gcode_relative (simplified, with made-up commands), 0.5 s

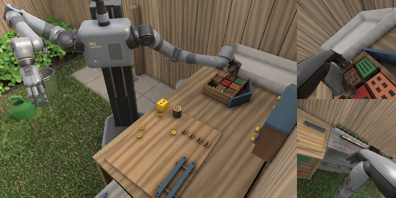R 452 -260 324, 0 1 -100, 94 34 0, 96, tips 17 -13 122, 29 106 123, 6 107 125, -18 107 121. L 106 766 99, 1 0 -100, 67 -74 1, 64, tips 17 -6 124, 27 -87 125, 6 -87 125, -13 -40 67. Base. Camera 1196 232 946, -73 -1 -68, 3 100 -5

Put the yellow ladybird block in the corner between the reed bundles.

T2 G91 G1 X10.5 Y-24.7 Z21.8 A0.1 B0.1 C-19.0 S64.7
